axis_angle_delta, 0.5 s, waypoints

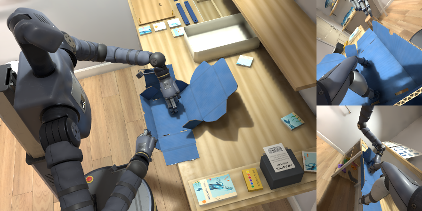R 318 -101 859, 29 39 -87, 13 89 44, 85, tips 15 -4 124, 23 97 126, 7 96 125, -10 41 66, -22 39 59. L 464 155 797, 15 -1 -99, -6 100 -2, 85, tips 14 4 124, 23 -96 125, 6 -97 125, -10 -40 66, -21 -38 59. Base. Camera 350 -924 2030, 3 66 -75, 97 -19 -13

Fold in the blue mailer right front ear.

right position: -0.4 -0.2 -1.5; rotation: -0.98 -0.09 0.16 5.2; gripper: 6.2; thumb: 0.0 1.3 0.0; index: 0.0 -1.3 0.0; middle: 0.0 -0.8 0.0; ring: 0.0 0.0 0.0; little: 0.0 0.0 0.0
left position: -0.1 0.1 -1.4; rotation: 0.77 0.64 -0.07 0.9; gripper: 8.3; thumb: 0.2 -0.5 0.0; index: 0.2 -0.3 0.0; middle: 0.0 0.0 0.0; ring: 0.0 0.0 0.0; little: 0.0 0.0 0.0
base: 0.0 0.0 0.1
